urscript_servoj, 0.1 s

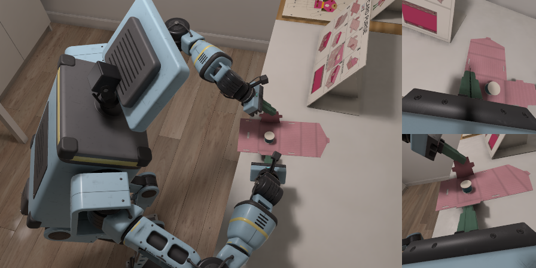R joints 103 47 -80 98 -73 35 -38, 590 -94 823, 28 80 -54, 94 -33 0, 0. L joints 115 32 -87 101 -135 63 60, 653 79 850, 68 -23 -70, -32 -95 -1, 1. Torso joints 308. Base. Camera 322 -755 2050, 4 56 -83, 98 -19 -8
servoj([1.7981, 0.8256, -1.3994, 1.7134, -1.2706, 0.6102, -0.6652]) # right
rq_move(255) # right
servoj([2.0131, 0.5553, -1.5233, 1.7640, -2.3602, 1.0985, 1.0397]) # left
rq_move(254) # left
set_torso([0.308])
set_base([0.000, 0.000, 0.0000])

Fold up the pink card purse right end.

servoj([1.8646, 0.7588, -1.4448, 1.6803, -1.2916, 0.5966, -0.5955]) # right
servoj([2.0046, 0.5535, -1.5259, 1.7586, -2.3646, 1.0886, 1.0425]) # left
rq_move(255) # left
set_base([0.000, 0.000, 0.0002])
